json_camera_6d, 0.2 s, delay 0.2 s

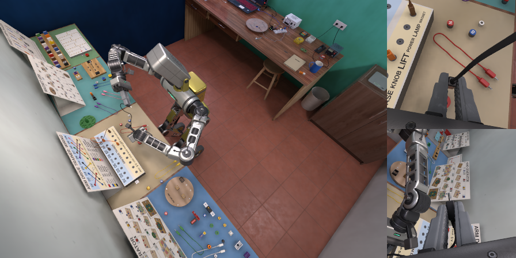R -342 -134 917, 32 94 -6, -21 1 -98, 11. L -403 27 1205, -50 -8 87, 73 -57 37, 11. Base. Camera 1245, 8 -46 -88
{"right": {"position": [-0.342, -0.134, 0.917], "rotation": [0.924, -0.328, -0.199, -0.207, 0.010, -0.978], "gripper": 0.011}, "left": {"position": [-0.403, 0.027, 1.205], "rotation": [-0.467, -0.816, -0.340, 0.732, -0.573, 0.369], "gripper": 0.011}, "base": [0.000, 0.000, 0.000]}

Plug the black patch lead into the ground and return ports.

{"right": {"position": [-0.422, -0.057, 0.958], "rotation": [0.938, -0.190, 0.291, 0.293, -0.018, -0.956], "gripper": 0.000}, "left": {"position": [-0.396, 0.128, 1.136], "rotation": [-0.640, -0.575, -0.510, 0.360, -0.811, 0.462], "gripper": 0.000}, "base": [0.000, 0.000, 0.000]}
